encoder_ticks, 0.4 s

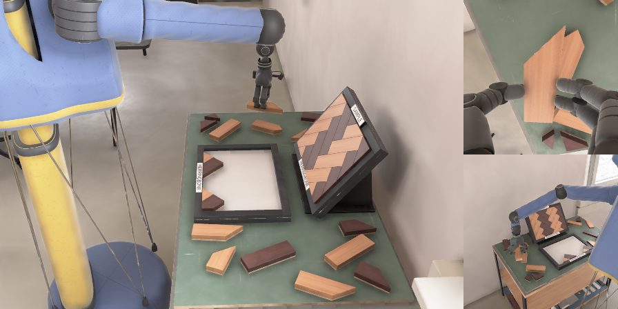R joints 81 3 -105 71 -72 -5 -74, 798 148 109, 1 1 -100, -61 -79 -1, 45, tips 0 -35 159, 15 33 160, -15 33 160. Torso joints 845. Base. Camera 20 -1576 1094, 28 78 -55, 94 -34 0
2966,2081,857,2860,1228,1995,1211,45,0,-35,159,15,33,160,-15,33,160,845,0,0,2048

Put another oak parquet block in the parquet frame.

2921,2205,918,3044,1175,1905,1657,30,0,-23,155,15,24,157,-15,24,157,845,0,0,2048
